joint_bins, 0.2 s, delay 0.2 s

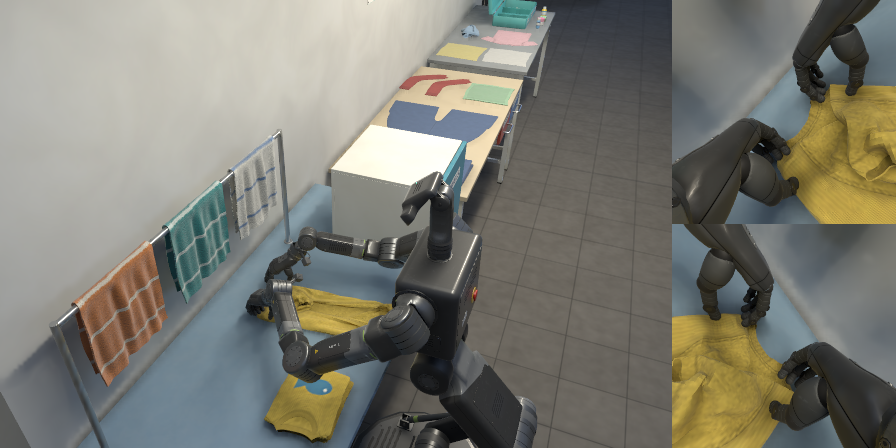R joints 44 19 -30 70 46 -63 -16, 613 -151 23, 2 6 -100, 82 56 5, 32, tips 15 23 124, 21 70 125, 4 70 125, -13 71 122, -28 73 109. L joints 55 12 -63 73 29 -59 37, 594 -10 23, 4 -5 -100, -94 33 -5, 32, tips 15 -23 124, 21 -70 125, 4 -70 125, -12 -70 121, -28 -72 110. Torso joints 292. Base. Camera -255 1216 1439, 34 -74 -58, -91 -41 -2

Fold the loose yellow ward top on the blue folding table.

128 127 128 126 128 129 127 86 128 128 128 128 128 128 128 128 128 128 128 128 128 128 128 128 128 128 127 128 129 128 85 128 128 128 128 128 128 128 128 128 128 128 128 128 128 128 128 128 128 128
